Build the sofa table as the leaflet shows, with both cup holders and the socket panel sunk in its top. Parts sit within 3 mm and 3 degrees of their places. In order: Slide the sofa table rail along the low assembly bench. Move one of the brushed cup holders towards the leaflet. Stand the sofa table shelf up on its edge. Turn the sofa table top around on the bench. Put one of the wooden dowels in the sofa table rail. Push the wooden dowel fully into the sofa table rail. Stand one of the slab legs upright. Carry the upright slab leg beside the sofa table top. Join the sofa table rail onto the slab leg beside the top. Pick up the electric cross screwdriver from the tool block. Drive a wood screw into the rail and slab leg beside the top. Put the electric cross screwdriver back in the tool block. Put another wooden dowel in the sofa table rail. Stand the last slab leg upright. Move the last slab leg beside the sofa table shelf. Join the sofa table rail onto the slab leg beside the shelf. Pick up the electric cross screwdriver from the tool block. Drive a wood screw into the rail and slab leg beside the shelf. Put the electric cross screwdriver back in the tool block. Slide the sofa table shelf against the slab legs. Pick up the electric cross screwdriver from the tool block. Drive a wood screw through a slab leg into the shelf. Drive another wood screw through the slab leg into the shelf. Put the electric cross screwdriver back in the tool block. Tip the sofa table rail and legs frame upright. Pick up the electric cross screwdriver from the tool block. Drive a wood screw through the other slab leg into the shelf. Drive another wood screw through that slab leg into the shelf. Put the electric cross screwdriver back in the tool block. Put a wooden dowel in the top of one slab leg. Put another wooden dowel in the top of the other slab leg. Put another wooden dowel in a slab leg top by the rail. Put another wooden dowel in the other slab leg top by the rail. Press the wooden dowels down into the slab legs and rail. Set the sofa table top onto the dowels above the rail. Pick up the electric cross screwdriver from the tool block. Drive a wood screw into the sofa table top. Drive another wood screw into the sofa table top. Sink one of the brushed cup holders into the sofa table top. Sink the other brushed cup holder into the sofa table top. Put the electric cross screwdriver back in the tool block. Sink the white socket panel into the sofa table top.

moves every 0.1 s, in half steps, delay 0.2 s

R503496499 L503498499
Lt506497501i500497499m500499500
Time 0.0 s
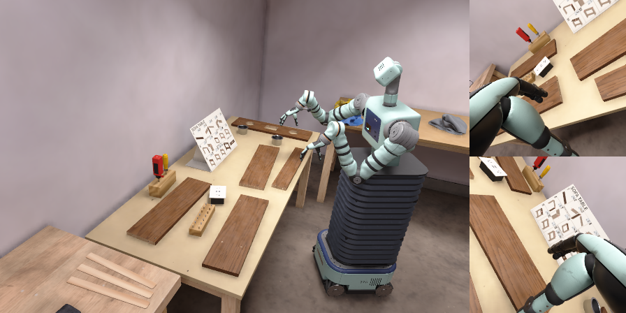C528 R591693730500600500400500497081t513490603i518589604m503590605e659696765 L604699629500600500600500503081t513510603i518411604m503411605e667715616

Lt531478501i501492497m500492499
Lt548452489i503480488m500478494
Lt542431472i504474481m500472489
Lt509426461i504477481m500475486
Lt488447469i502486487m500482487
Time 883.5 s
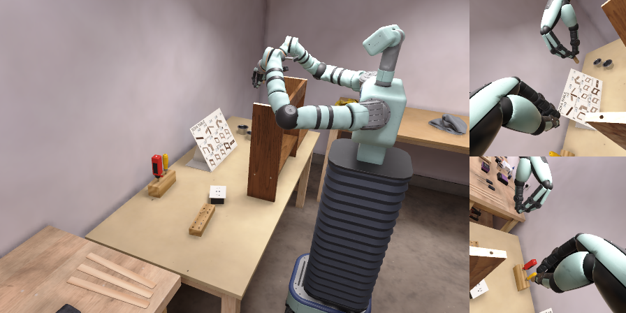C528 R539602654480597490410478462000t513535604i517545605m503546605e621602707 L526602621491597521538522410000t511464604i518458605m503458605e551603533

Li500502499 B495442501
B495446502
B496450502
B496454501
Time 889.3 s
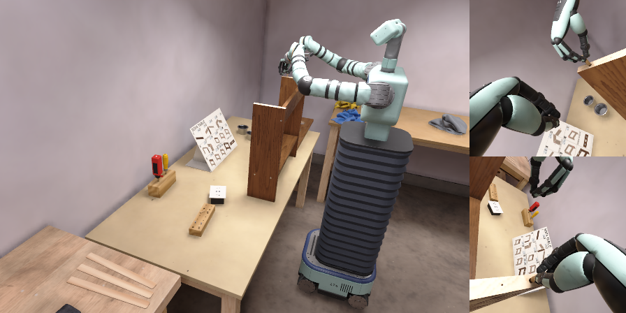C528 R586620763493600499409493460000t513535604i517545605m503546605e675609778 L571613729491597520539522411000t511464604i518458605m503458605e587602630

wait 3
R501498496
R501500496
R501502496
R503502497
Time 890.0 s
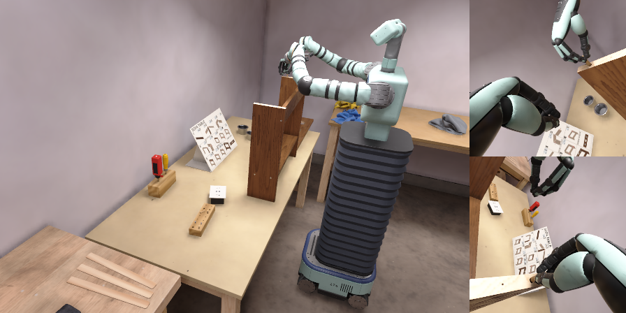C528 R586620763493600499409493460000t513535604i517545605m503546605e675609778 L571613729491597520539522411000t511464604i518458605m503458605e587602630

R503502497
R501502496
R501502496 L501498496
R501504498
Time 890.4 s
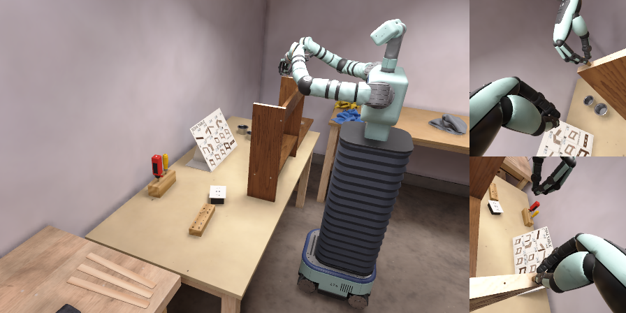C528 R586621763492600499409493460000t513535604i517545605m503546605e675610778 L571613729491597520539522411000t511464604i518458605m503458605e587602630

R501504498
hold
hold
Rt501506497i500497498m500498499
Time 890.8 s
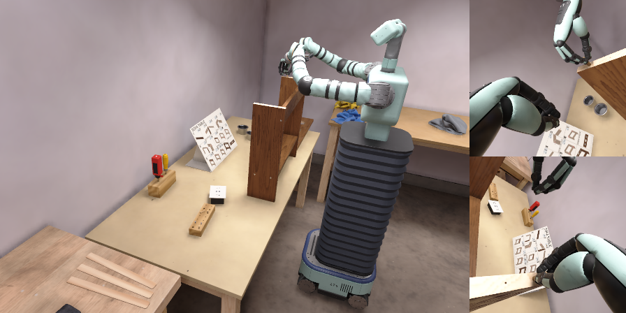C528 R586622763492600499409493460000t513535604i517545605m503546605e675610778 L571613729491597520539522411000t511464604i518458605m503458605e587602630

Rt500499499i500503500m500503500
Rt500490500i500510500m500509500
Rt500488501i500511501m500510500
R501498496t500489501i500510501m500508500
Ri500504500
Rt500498500i500501500m500501500
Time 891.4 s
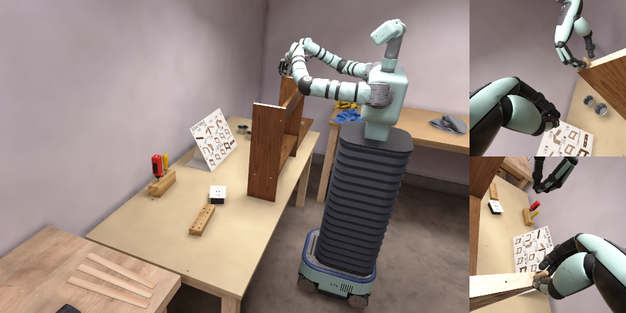C528 R586622763493600499409493460016t513526604i518554605m503555605e675611778 L571613729491597520539522411000t511464604i518458605m503458605e587602630

hold
hold
hold
R501486496
R501474496
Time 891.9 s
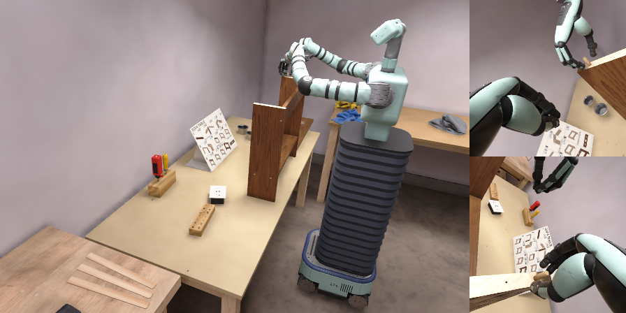C528 R586622763493600499409493460022t513522604i518557605m503557605e675610778 L571613729491597520539522411000t511464604i518458605m503458605e587602630

R503460497
R503450497
R501456496
R501470496
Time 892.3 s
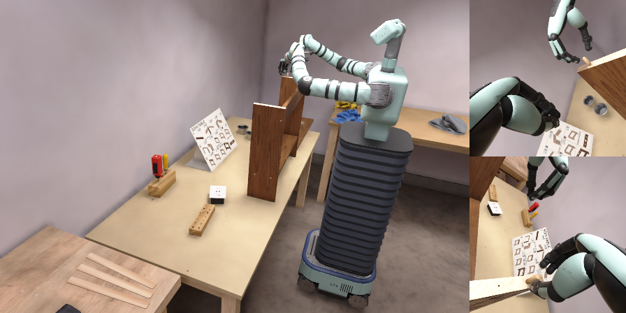C528 R586616763493600499409493460022t513522604i518557605m503557605e674608778 L571613729491597520539522411000t511464604i518458605m503458605e587602630

R503484497
R503492497
hold
hold
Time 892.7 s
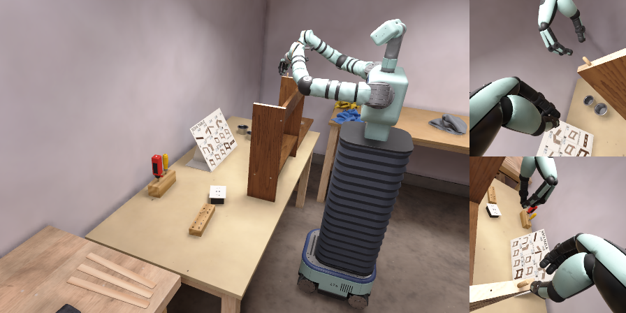C528 R586611763493600499409493460022t513522604i518557605m503557605e673604778 L571613729491597520539522411000t511464604i518458605m503458605e587602630

R503496497 L499496485
R507496498499502502500 L493494470500498500500
R513496498499504502500 L483492455500496500500
R517496499501506503500 L476492438500494500500
R521496500501508503500 L469492421501492498500
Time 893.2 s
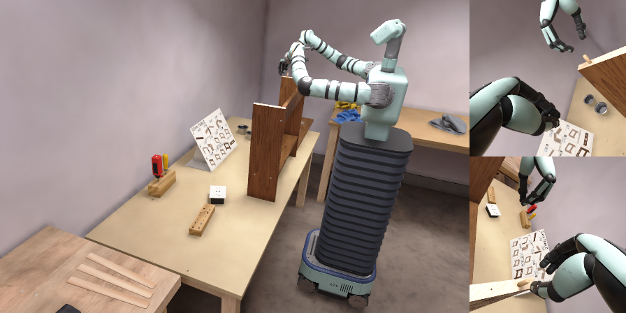C528 R587611764492600499408492460022t513522604i518557605m503557605e674604778 L570613726491597520540522411000t511464604i518458605m503458605e586603627

R525496502499508502500 L462488408501492498500e481514429
R526496504497508503500 L459488400500490500500
R528496505499510504500 L459490399498490499500
R528496505499510504500 L459490399498490499500
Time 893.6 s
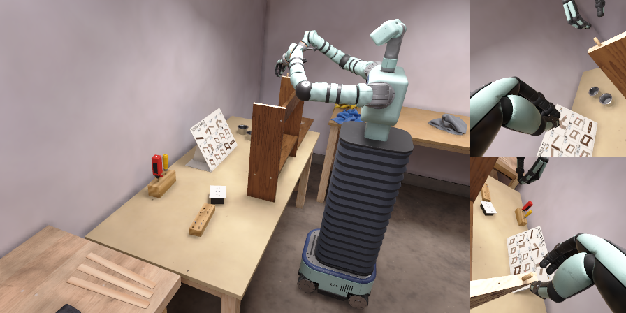C528 R591611765490600500407491466022t513522604i518557605m503557605e680604780 L563611710490597521545523414000t511464604i518458605m503458605e581605613

R528496505499508502500 L459488399500490500500
R528498503499508502500 L459488399498492499500
R527496502497510503500 L459488399498492499500
R526496504497510503500 L459488399500490500500
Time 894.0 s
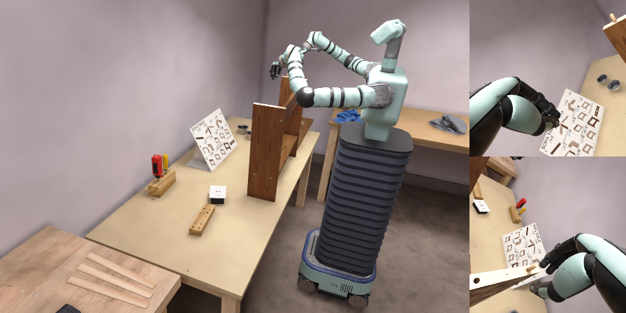C528 R597611766487599500405488473022t513522604i518557605m503557605e688603782 L554610688488597520551523417000t511464604i518458605m503458605e580606594

R526496504499508502500 L459488400500490500500e515506435
R528496505499508502500e527500500 L459490400498490499500
R528496505499510504500e531496502 L459490400498490499500
R528498505499510504500e532494500 L459490400498490499500
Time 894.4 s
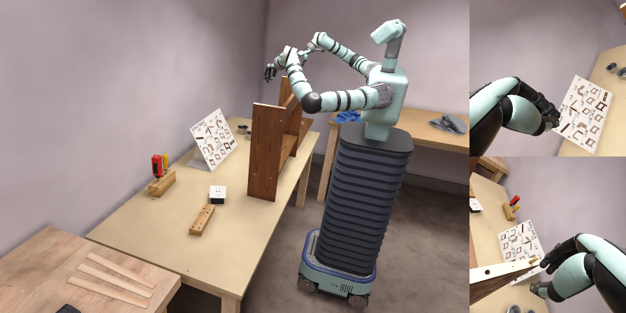C528 R602610768485599499403485480022t513522604i518557605m503557605e696602782 L544608666486597519557523421000t511464604i518458605m503458605e582607578

R528494505499508502500e534490498 L459486400500490500500
R528498505499510502500e535484497 L461490401500490500500
R528498505499510504500e537486495 L461490401500490500500
R528496505499508504500 L461488401500490500500
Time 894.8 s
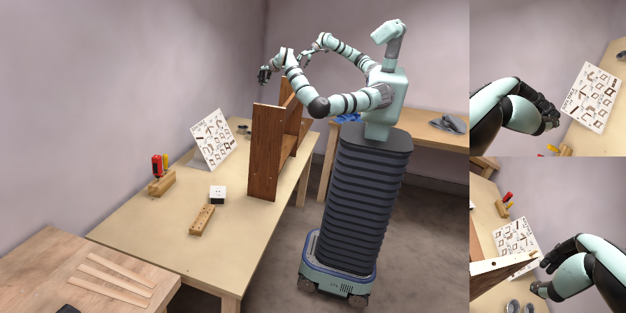C528 R607610769482598500403482486022t513522604i518557605m503557605e704601782 L536606647485597517562523425000t511464604i518458605m503458605e587606564

R528496505499508502500 L461490401498490499500
R526496504499510502500 L459490405498490499500
R526496504497510501500 L461490407500490500500
R524498504499506502500 L467490420499490502500
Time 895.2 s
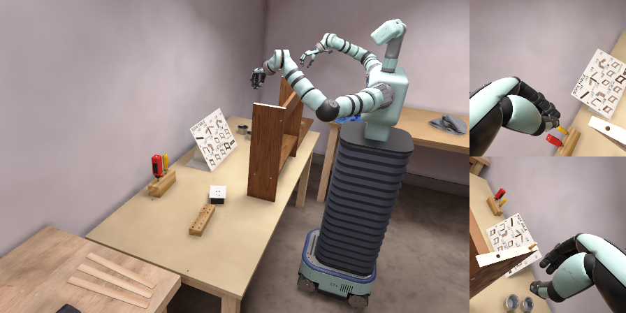C528 R613610771479598500402479494022t513522604i518557605m503557605e713597781 L525604622484597517568523430000t511464604i518458605m503458605e592605555

R520498504499506502500 L475492435497492501500
R514498502e516500497 L483494455
R510498501500502500500 L490494472500496500500
R506498502500502500500 L496496486
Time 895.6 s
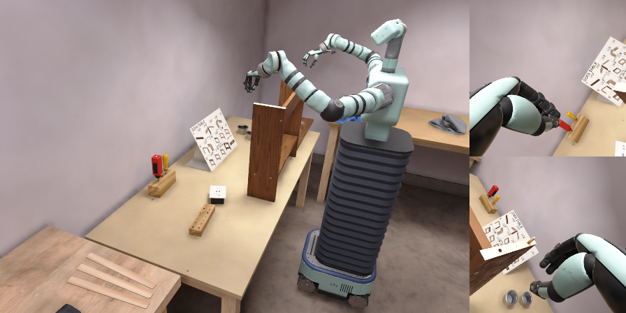C528 R618610772477597501403477501022t513522604i518557605m503557605e719597779 L517603604483597515573523435000t511464604i518458605m503458605e595603551

hold
hold
hold
hold
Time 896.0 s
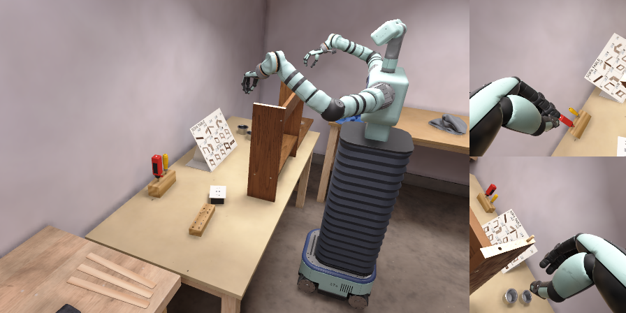C528 R619610772477597501403477502022t513522604i518557605m503557605e720597779 L515602600483597515574523436000t511464604i518458605m503458605e595603551

hold
R504498499 L504496501
R504498501
R504498501
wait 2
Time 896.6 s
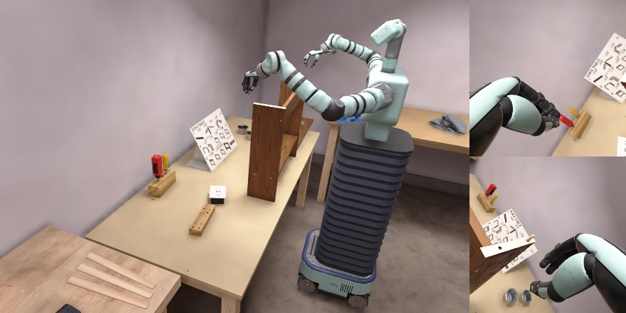C528 R619610772477597501403477502022t513522604i518557605m503557605e720597779 L515602600483597515574522436000t511464604i518458605m503458605e595603551

hold
B499505498
B498513494
B496522489
L499502485 B495531485
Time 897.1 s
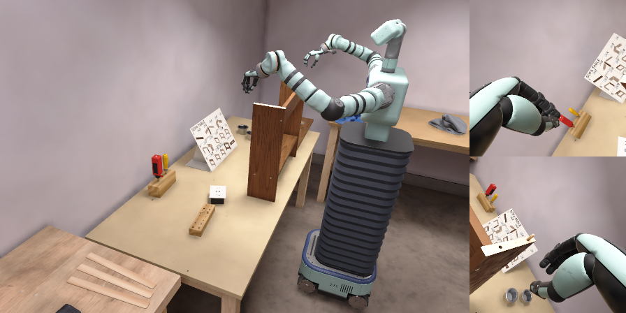C528 R620610772477597500403477502022t513522604i518557605m503557605e721597778 L515602601483597515573522436000t511464604i518458605m503458605e594603550

B494539482
L499500485500500500500 B492546479
B491552475
B491558473
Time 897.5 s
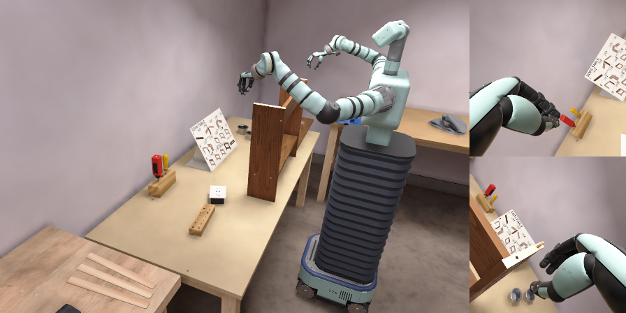C528 R623610760477597502403477507022t513522604i518557605m503557605e723596763 L510602593484597516570522432000t511464604i518458605m503458605e587603541

L502498501 B491562471
B490564469
B490565469
B490566469
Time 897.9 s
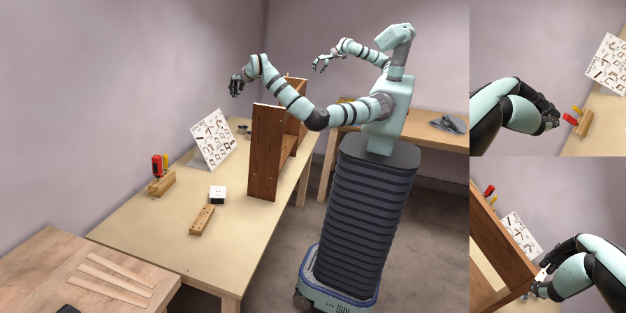C528 R627610738477597504404477516022t513522604i518557605m503557605e727597735 L500602583485598517564522426000t511464604i518458605m503458605e573603525

B490565470
B490563471
L502496501 B491559472
B492554474
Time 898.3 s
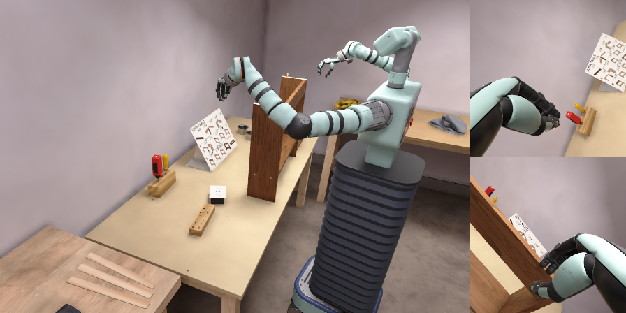C528 R628610717478597506406477524022t513522604i518557605m503557605e728597701 L488602573487597518557522421000t511464604i518458605m503458605e554603507

B492548477
B493541481
B495532485
B496524488
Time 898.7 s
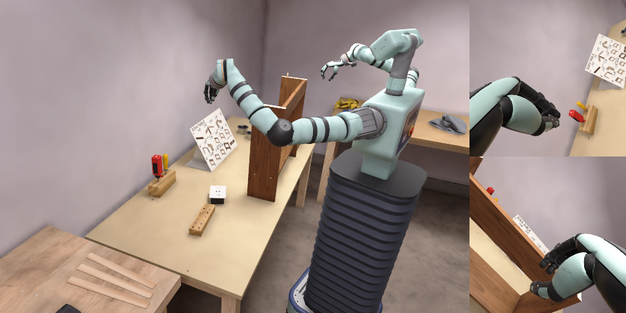C528 R627610695479597508408477532022t513522604i518557605m503557605e727597673 L475603563489597519550522416000t511464604i518458605m503458605e538603494

B497516492
hold
hold
hold
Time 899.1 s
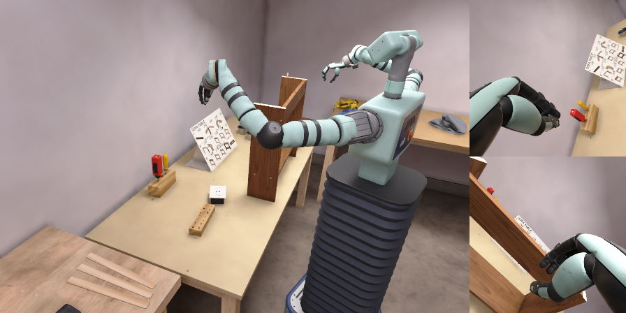C528 R627610687479597509409477535022t513522604i518557605m503557605e725597660 L471602561489597520548522415000t511464604i518458605m503458605e530603489

hold
hold
hold
hold
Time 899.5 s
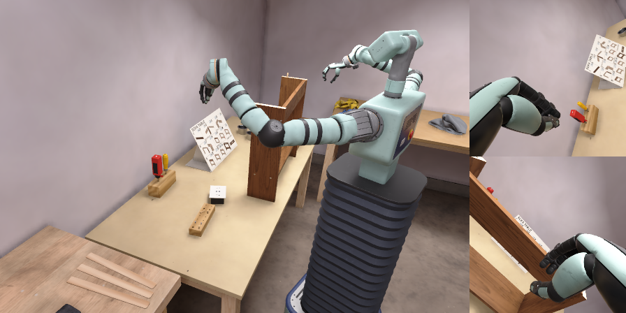C528 R628610689479597508409477535022t513522604i518557605m503557605e725597660 L472602562489598519548522415000t511464604i518458605m503458605e529603488

hold
hold
hold
hold
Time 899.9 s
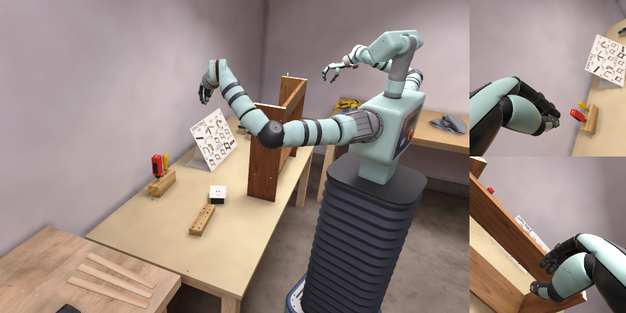C528 R627610688479597509409477535022t513522604i518557605m503557605e725597660 L471602561489597520548522415000t511464604i518458605m503458605e530603488

R503502499 L503502499
R501512496e501506498 L501512496e500512500
R501522496e501516496 L501522496e498522499
R501532498e501530498 L501534498e498534499
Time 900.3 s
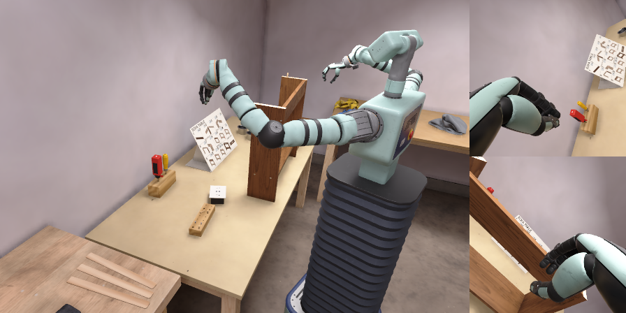C528 R628611688479597508409477535022t513522604i518557605m503557605e725597660 L472603562489597519548522415000t511464604i518458605m503458605e530603488

R501538498e500540500 L501540498e497542501
R502546501e500544500 L502546501e499544497
R502548501e499546502 L502548501e497542495
R503542499e499546502 L503542499e496542499
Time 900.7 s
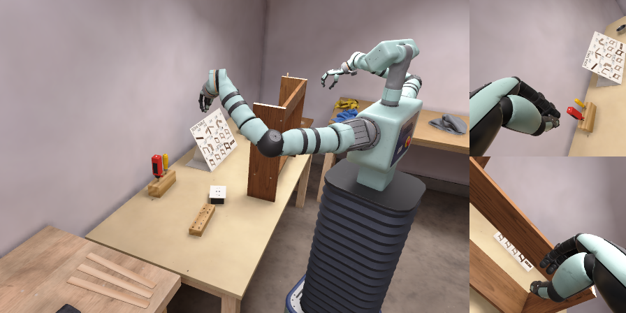C528 R627620688479597508409477535022t513522604i518557605m503557605e726604660 L471612561489597519548522415000t511464604i518458605m503458605e529610488

R503536497e497544503 L503536497e496540499
R503536497e497544503 L501536496e496538499
R501536498e497542503 L501534498e496536501
R501536498e496544505 L503536499e496538499
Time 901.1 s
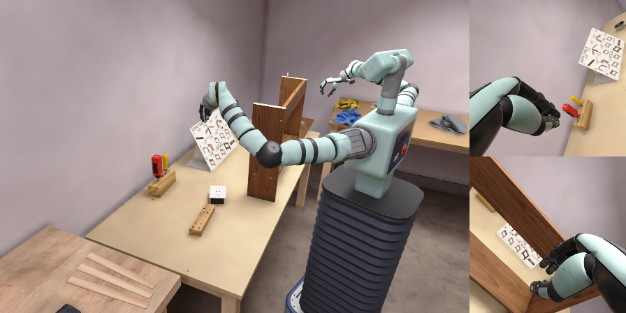C528 R627630688479597508409477535022t513522604i518557605m503557605e726614660 L471623562489598519548522415000t511464604i518458605m503458605e529620487

R503528499e497536503 L503530499e496530499
R503528499e497534503 L503526499e496528499
R503532499e494538504 L503530499e496532499
R503532499498500499500e494540504 L501532498e496534499
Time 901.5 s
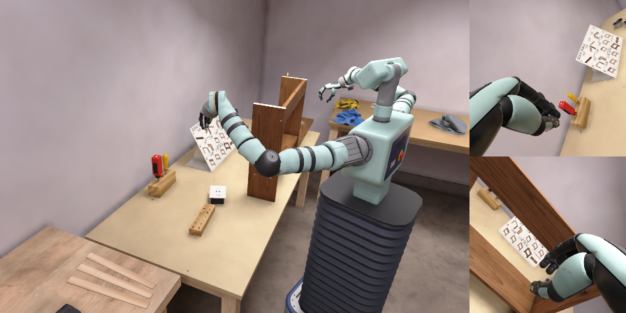C528 R627638688479597508409477535022t513522604i518557605m503557605e725624661 L471631562489598519548522415000t511464604i518458605m503458605e529628486

R501532498e494542504 L501532498e494532500
R501538498e494550506 L501538498e494538500
R503534499e496548505 L503536499e494538500
R503534499e496546505 L503534499e494532498
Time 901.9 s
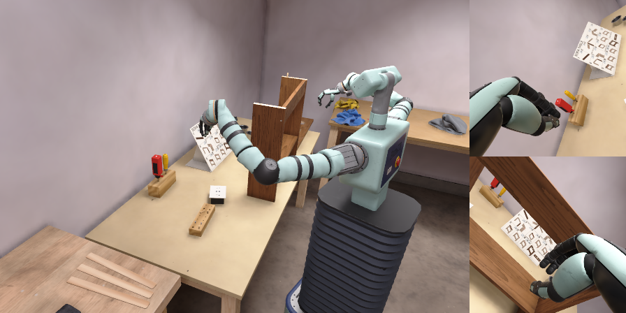C528 R627647688479598508409478535022t513522604i518557605m503557605e724633661 L471639562489598519548522415000t511464604i518458605m503458605e528635485

R503536497e494550504 L503536497e495534496
R503538497e494552506 L503536497e494538498
R503538499e494550504 L503536499e494536498
R503530499e494548506 L503530499e494532498
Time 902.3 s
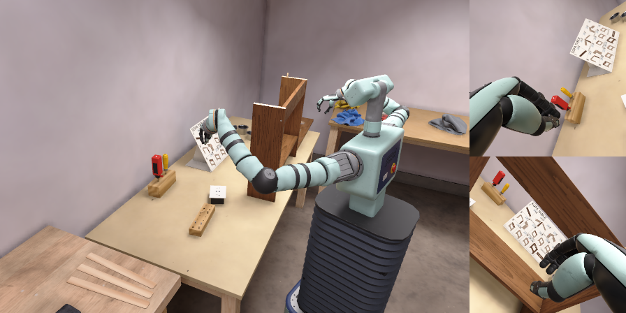C528 R627655688479598508409478535022t513522604i518557605m503557605e724645662 L471648562489598519548522415000t511464604i518458605m503458605e527643484

R503524497502500501500e491544508 L503522497e494530500
R503514497e496528505 L503512497e496520501
R503502497 L504500495
hold
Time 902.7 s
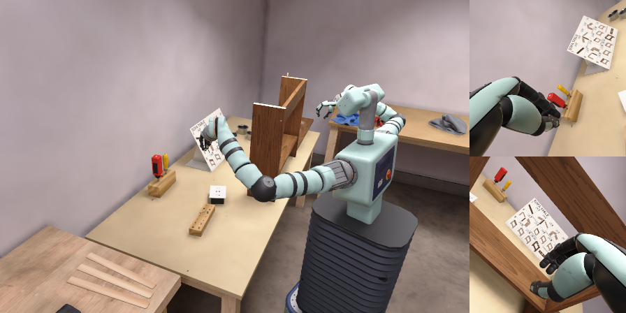C528 R627662688479597508409478535022t513522604i518557605m503557605e722656664 L471655562489598519548522415000t511464604i518458605m503458605e527651483

L505500497
hold
hold
hold
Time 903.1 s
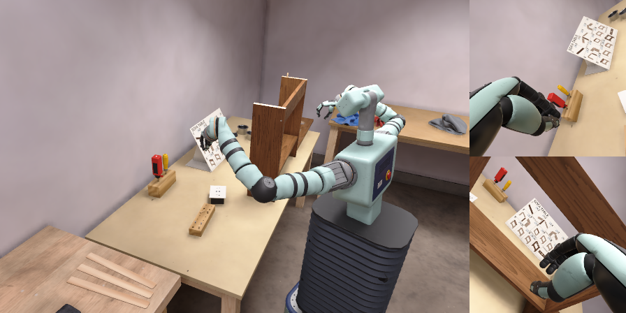C528 R628662688479597509409477535022t513522604i518557605m503557605e722658664 L472654561489597520548522415000t511464604i518458605m503458605e527651482

Lt500501500i500496501m500503498
Lt500515503i501482504m501508488
Lt499527503i499468503m502510472
Lt498540499i496462498m502505465
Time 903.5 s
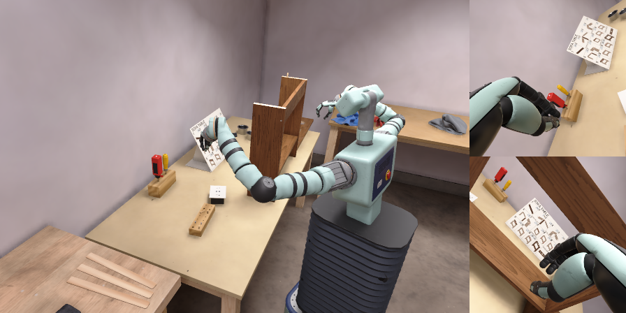C528 R627662688479597508409477535022t513522604i518557605m503557605e722658664 L472654561489597519548522415000t511465604i518457605m503459605e527651482

Lt501532497i495471495m501498474
Lt502522496i496483496
R503498499
Lm500498497
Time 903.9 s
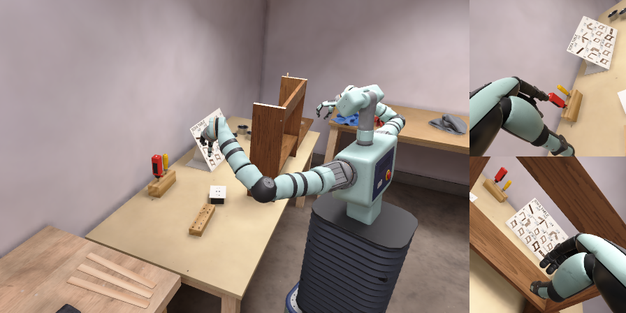C528 R628662688479597508409477535022t513522604i518557605m503557605e722658664 L472654561489597519548522415051t511504605i515416606m505466567e527651482

Lt501498501i499505501m500498497
L500508500t501492501i499511497
L499522504498498499500t500489497i499516490
L498540508497498497500t500489494i500513487
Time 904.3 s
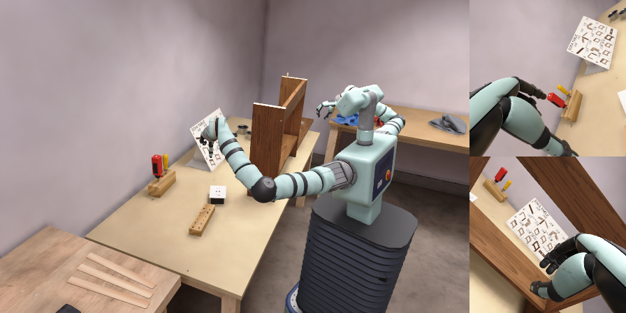C528 R628662688479597508409477535022t513522604i518557605m503557605e722658664 L472655561489597519548522415058t513509604i513415605m505464563e527651482

L496558511497496497500t500492494i500510490
L494578517495494496500t501497495i501510496
L493592521493494496500t496503492i501510499
L491600520493494496500i501505500
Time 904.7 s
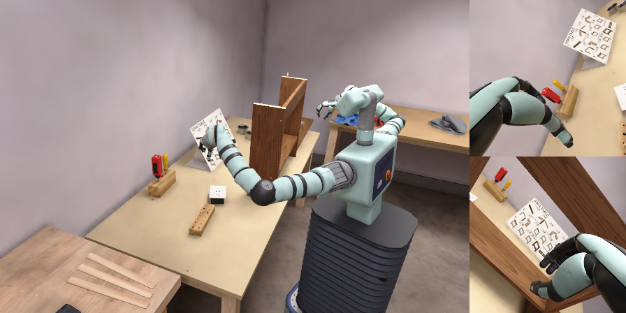C528 R628662688479597508409477535022t513522604i518557605m503557605e722658664 L471666564491598517550519416030t516491604i513433592m505463562e526655483

L491600520493494496500t499501488i501505500
L493600523493494496500t500493492i500504500
L493602523493494496500t501489495i500504500
L493602521492494498500t501489498
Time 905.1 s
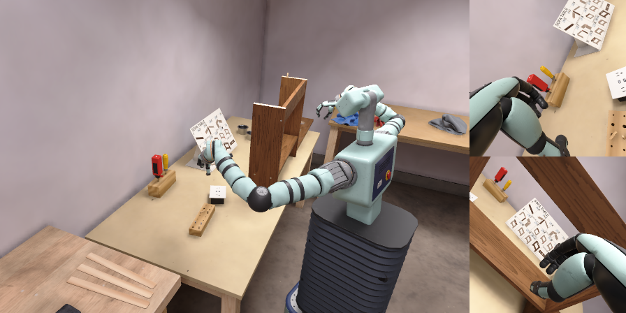C528 R628662688479597508409477535022t513522604i518557605m503557605e722658664 L468689569494599511555512417028t513493594i514441592m505463562e525664486

L491602520494494498500t501490499
L491600522495494496500t500501499i501502499
L493600523493492496500t500503500i500500499
L494600519492494498500t500498500i500499500
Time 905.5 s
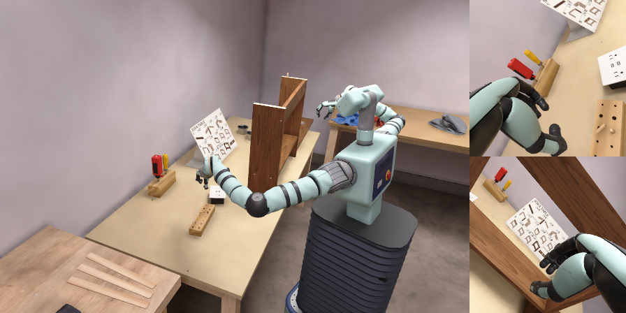C528 R628662688479597508409477535022t513522604i518557605m503557605e722658664 L466712574497600505559506419014t514480591i514444592m505463562e524675492

L493598515494496498500t500497500
L494584511496496499500t501496500i500500501
L498570506t500500499i500502500
L499548502t500497499i500504499m500500498
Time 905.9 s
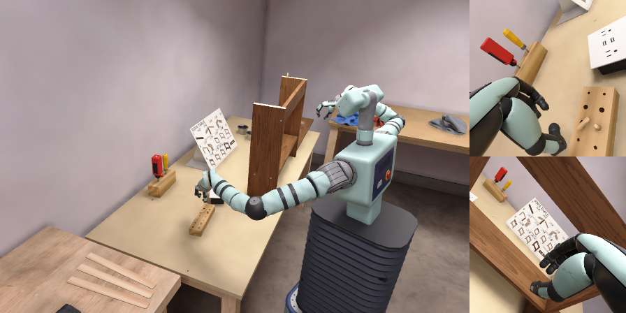C528 R628662688479597508409477535022t513522604i518557605m503557605e722658664 L465735578500600500562500421013t514480590i515444591m505463562e525685502

L501530498500498500500t499500500i500500499m499500500
L503514499t500498500i500499500m500500501
L503502499m500500501
L501498498
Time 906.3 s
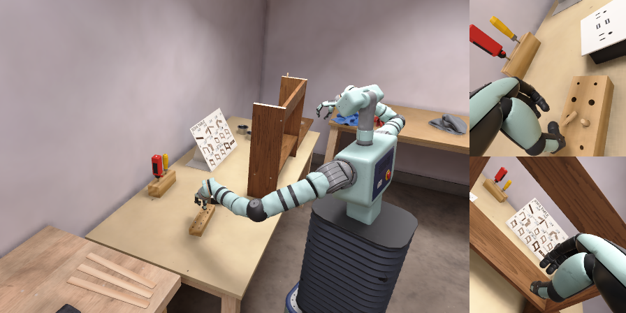C528 R628662688479597508409477535022t513522604i518557605m503557605e722658664 L464745578501600500563499422011t514478590i515446591m505463562e526691506

hold
hold
Re486528510
Re462562526
Re446578531
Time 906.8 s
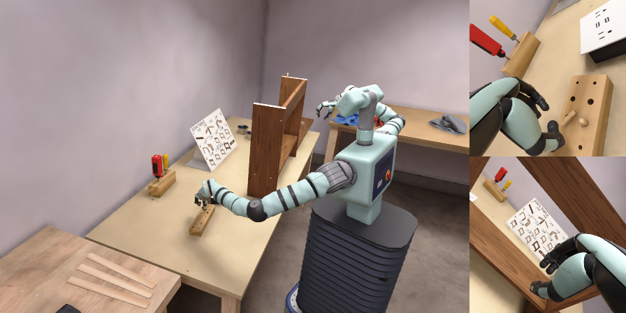C528 R628662688479597508409477535022t513522604i518557605m503557605e722658664 L464746578501600500563499422010t514477590i515445591m505463562e527691506

Re438578528
Re429576525
Re422570521
Re417560517
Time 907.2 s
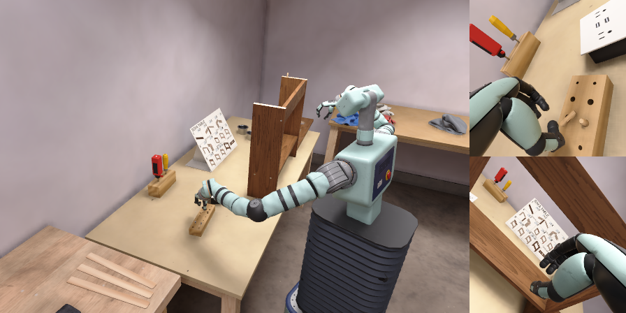C528 R628662688479597508409477535022t513522604i518557605m503557605e712674669 L464746579501600500563499422010t514477590i515445591m505463562e527691506

Re414552512
Re415542508
Re423532504
Re432524503
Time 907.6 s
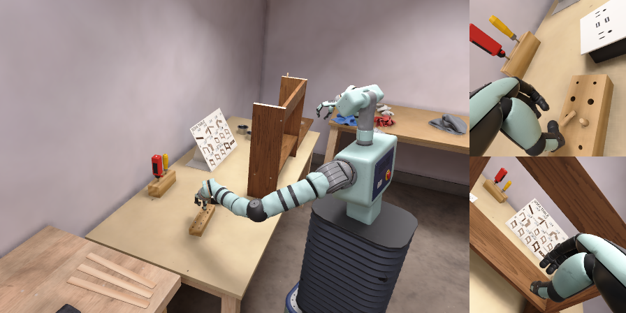C528 R628662688478597508409477535022t513522604i518557605m503557605e694688673 L464746578501600500563499422010t514477590i515445591m505463562e527691506

Re443516501
hold
hold
hold
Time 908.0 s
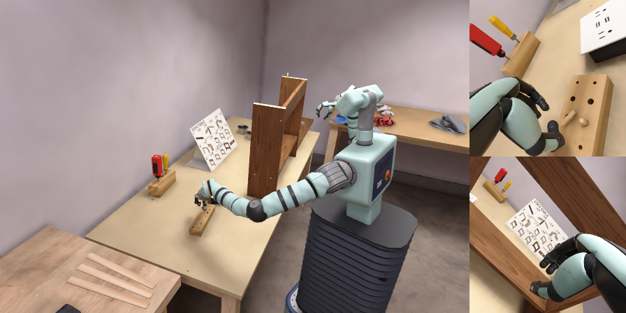C528 R627662688478597508409477535022t513522604i518557605m503557605e679694673 L464746578501600500563499422010t514477590i515445591m505463562e527691506

L503500499i500501500
L503504499t500497500i500503499m500500499
L503510499499498502500t500499500i500501500m499500500
L503512497t500497499i500502499m500500499
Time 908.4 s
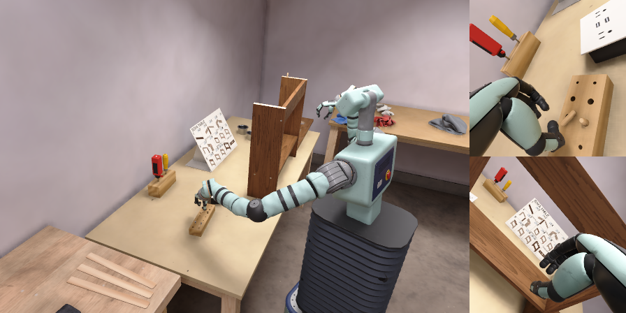C528 R628662688479597508409477535022t513522604i518557605m503557605e679694673 L464746578501600500563500422010t514477590i515445591m505463562e527691506

L503510497t500501500i500500501m500500501
L503506499t500499500i500503500m500500499
Lt500501501i500500501m500500501
L501498498i500499500
